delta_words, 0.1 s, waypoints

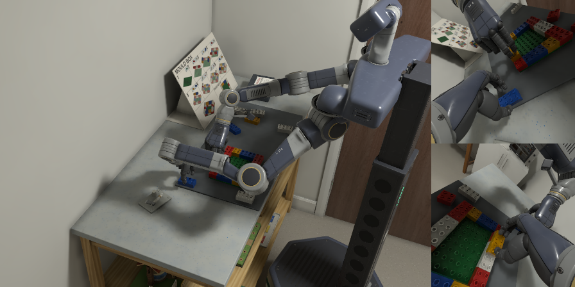R 49 1198 1438, 0 100 0, -40 0 -92, 31, tips 16 23 124, 24 68 125, 6 70 125, -10 40 66, -21 39 60. L -72 1220 1352, 0 100 0, -34 0 -94, 40, tips 15 -20 124, 24 -74 126, 6 -74 125, -10 -41 66, -21 -39 59. Base. Camera 1269, 2 62 79, 100 -3 0

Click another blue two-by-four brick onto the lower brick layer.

R up 2 away 2 tipnear 1 cw 1 close 7t500506499i500499500m500498499r500500497l501500497 L left 5 down 9 ccw 1 open 1t500501501i500501500m500500500r500500499l500500500 B500501500
